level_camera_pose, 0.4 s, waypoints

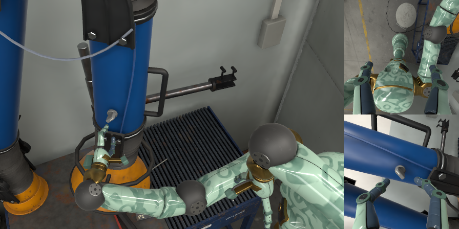R -162 667 518, 12 2 99, 21 98 -4, 37, tips 0 -23 96, 0 24 97. L 142 564 281, 0 100 0, -41 0 91, 83, tips 0 50 96, 0 -49 97. Camera 2270, 0 75 66, 100 1 0
R459667380512502599521598496037t500500500i500500500 L536641320500600500459500591083t500500500i500500500

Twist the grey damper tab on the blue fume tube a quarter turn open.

R468668370498500600521598500036
